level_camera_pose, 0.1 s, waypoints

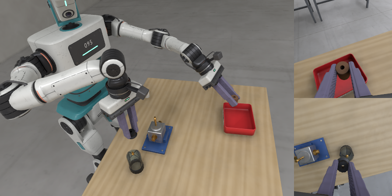R -120 510 458, 0 100 0, -69 0 -72, 25. L 283 578 636, 61 70 -38, -53 0 -85, 29. Base. Camera 713, -8 63 77, 99 13 0
R470628365500600500431500428025 L571644409561570462447500415029 B500500500

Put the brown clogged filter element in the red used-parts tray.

R470628365500600500431500428014 L579656410563569466452500412025
